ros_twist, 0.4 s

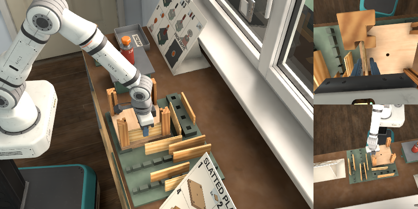R 541 -85 82, 1 0 -100, -25 97 0, 24. Camera 553 -933 1138, 3 68 -73, 100 -6 -2

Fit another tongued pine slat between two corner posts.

twist: {linear: {x: 0.034, y: -0.037, z: 0.133}, angular: {x: 0.00, y: 0.00, z: -0.02}}
gripper: {position: 0.024}
